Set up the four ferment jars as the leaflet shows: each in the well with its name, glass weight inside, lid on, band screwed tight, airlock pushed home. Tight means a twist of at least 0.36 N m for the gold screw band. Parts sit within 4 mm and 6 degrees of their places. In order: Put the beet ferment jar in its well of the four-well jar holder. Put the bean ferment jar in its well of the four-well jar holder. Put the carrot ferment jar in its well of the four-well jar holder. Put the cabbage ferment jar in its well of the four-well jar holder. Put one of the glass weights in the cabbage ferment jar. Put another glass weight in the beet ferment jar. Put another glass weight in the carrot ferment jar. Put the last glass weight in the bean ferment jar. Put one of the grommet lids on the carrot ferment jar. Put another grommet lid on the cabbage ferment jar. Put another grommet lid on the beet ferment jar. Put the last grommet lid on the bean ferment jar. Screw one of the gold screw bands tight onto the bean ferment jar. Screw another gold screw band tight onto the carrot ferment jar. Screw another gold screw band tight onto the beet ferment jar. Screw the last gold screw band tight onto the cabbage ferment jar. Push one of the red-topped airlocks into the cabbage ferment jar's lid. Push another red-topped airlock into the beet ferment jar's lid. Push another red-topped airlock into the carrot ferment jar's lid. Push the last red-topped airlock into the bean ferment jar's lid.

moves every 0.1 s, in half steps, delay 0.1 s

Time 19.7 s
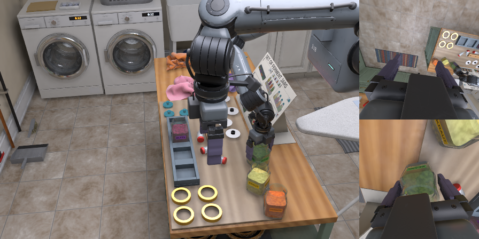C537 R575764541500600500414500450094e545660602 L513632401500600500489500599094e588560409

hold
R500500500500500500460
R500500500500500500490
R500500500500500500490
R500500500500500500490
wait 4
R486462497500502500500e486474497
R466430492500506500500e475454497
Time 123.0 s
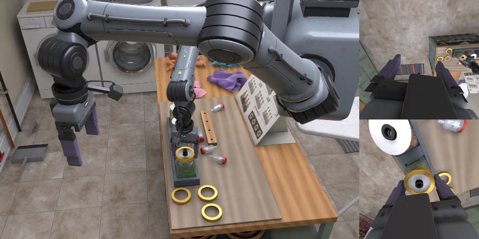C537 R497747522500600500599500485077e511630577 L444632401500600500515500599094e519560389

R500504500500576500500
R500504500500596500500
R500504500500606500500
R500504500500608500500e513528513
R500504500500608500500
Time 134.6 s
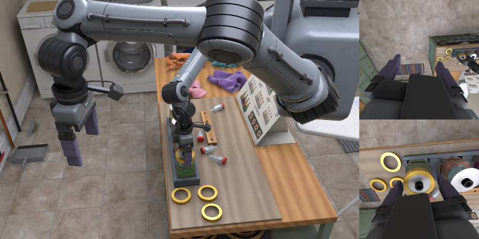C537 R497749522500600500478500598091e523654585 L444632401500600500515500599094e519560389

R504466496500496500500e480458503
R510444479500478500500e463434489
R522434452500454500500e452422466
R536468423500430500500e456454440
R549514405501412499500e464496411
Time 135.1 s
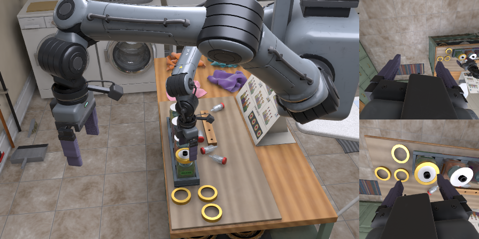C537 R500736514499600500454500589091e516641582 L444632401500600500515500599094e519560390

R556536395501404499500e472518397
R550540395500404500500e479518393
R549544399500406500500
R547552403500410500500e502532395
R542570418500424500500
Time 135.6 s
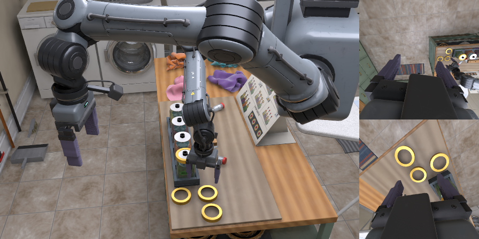C537 R515747486500600500402500518091e509644554 L444632401500600500515500599094e519560390

R532586436500440500500
R519586460499462501500e532560453
R508574480499482501500e537566488
R503546497e527548501
R500518500e513524507
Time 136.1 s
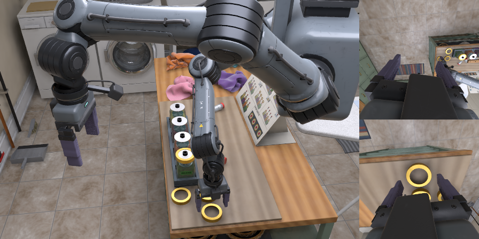C537 R521769473500600500403500478091e516659536 L444632401500600500515500599094e519560390

R499504501
hold
hold
hold
R500512503
R500526503
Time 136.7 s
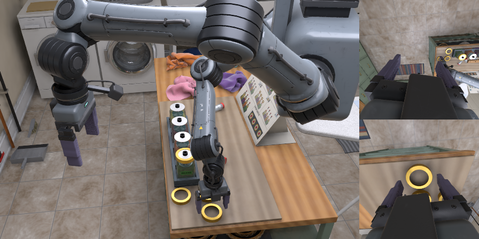C537 R521770473499600500402499478091e518663537 L444632401500600500515500599094e519560390

R501534501
R500534500
R500522500
hold
hold
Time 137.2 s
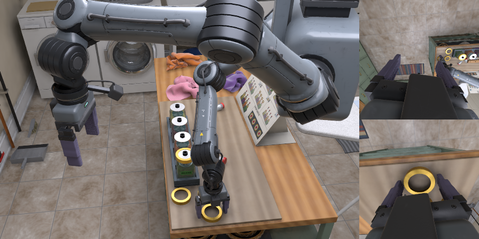C537 R521777474499600500402499478091e521666535 L444632401500600500515500599094e519560390

R500500500
R500500500500500500460
R500500500500500500460
R500500500500500500460
hold
R500500500500500500460
R500500500500500500490
R500500500500500500490
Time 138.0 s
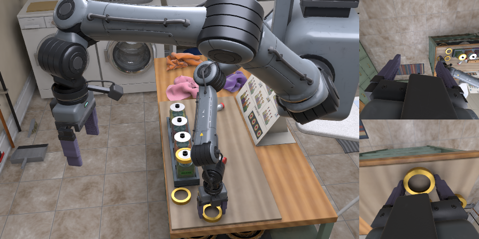C537 R521777474499600500402499478077e521666535 L444632401500600500515500599094e519560390

R500500500500500500490
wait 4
R500458500
R500414503499498499500
R492392514501486499500e461440534
R489388528501470499500e458426537
R481398557501444499500
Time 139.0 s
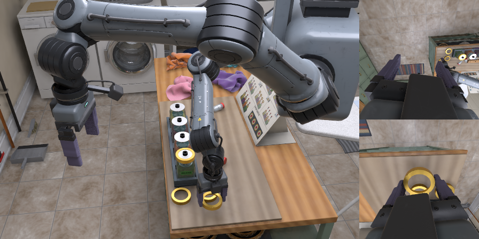C537 R521759476499600500404499470077e515658540 L444632401500600500515500599094e519560390

R471420584501420499500
R465444598501406499500
R464462605501398499500
R463470606499396499500e498422585
R463474606499396499500
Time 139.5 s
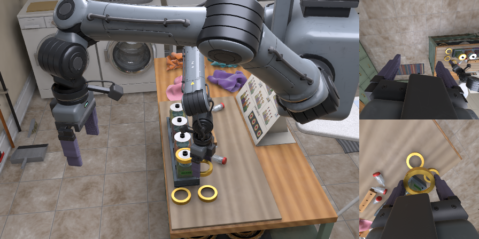C537 R512741500500600500458500409077e507636561 L444632401500600500515500599094e519560389

R463474604500396500500
R463476604500396500500
R463474604500396500500e523434565
R464474605500396500500e527434558
R464480605499396499500e530442552
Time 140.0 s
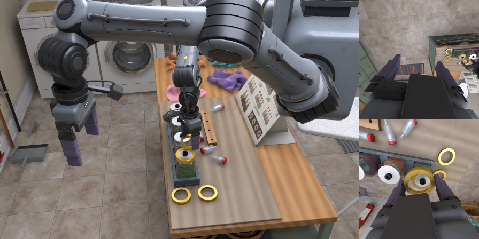C537 R501734529500600500554500416077e511616582 L444632401500600500515500599094e519560389

R464490599500400497500
R471518572500426500500e519502532
R485548541500456500500e513546530
R497546520500478500500e509550520
R497526506e504530510
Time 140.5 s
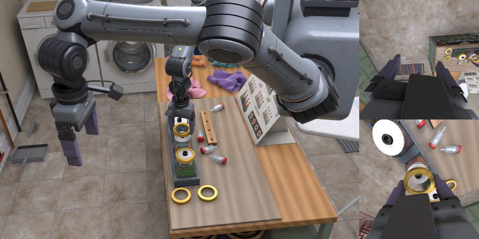C537 R494738549502600500595498469077e518612593 L444632401500600500515500599094e519560389

R499512501e503520506
Re503514506
hold
hold
hold
hold
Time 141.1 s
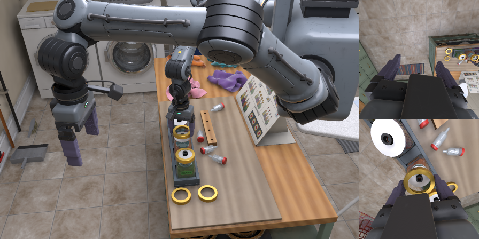C537 R494741549501600500595499470077e519618595 L444632401500600500515500599094e519560390

R501512499e503516503
R501524499499500501500e504530504
R503524500e506528506
R500520503e506524506
R500516500e506520506
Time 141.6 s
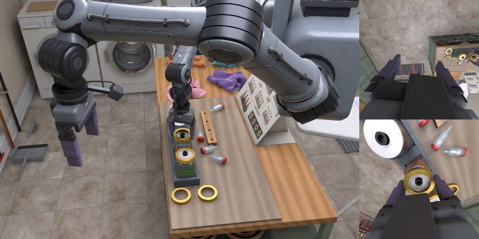C537 R494745549500600499595499470077e520622596 L444632401500600500515500599094e519560389

R500512500e503520500
R500508500e503510503
Re501506501
hold
hold
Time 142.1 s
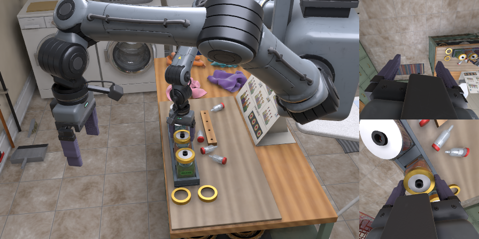C537 R494747549500600499595499470077e521626597 L444632401500600500515500599094e519560390

R500504500500522500500e513522513
R500504500500550500500
R500504500500576500500
R499504499500592500500
R499504499500600500500
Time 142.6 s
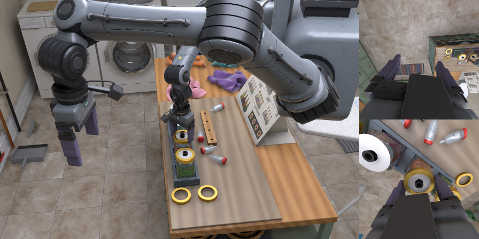C537 R494747549500600499574499433077e523631599 L444632401500600500515500599094e519560389

R499504499500602500500
R499504499500602500500
R499504499500602500500
R499504499500602500500
R499504499500604500500
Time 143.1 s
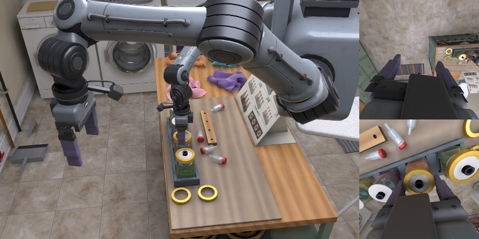C537 R494747549500600499487499401077e528638602 L444632401500600500515500599094e519560389

R499504499500604500500e509516503
R499504499499602501500
R497504500500602500500
R497504500500602500500
R497504500499602501500e506512500
